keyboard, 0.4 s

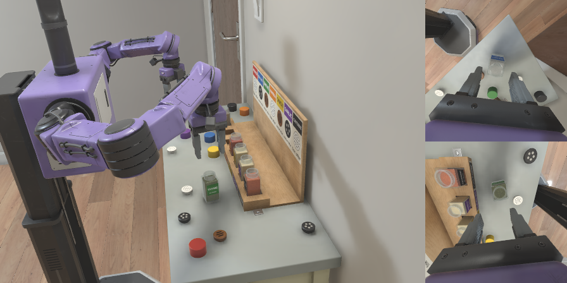R -45 521 920, -1 100 4, -95 1 -31, 58. L -188 548 1427, 0 100 0, 67 0 75, 58. Base. Camera 660, -3 47 88, 100 7 0

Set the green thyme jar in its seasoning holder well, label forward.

R> a2 f18 s21 k1 q1
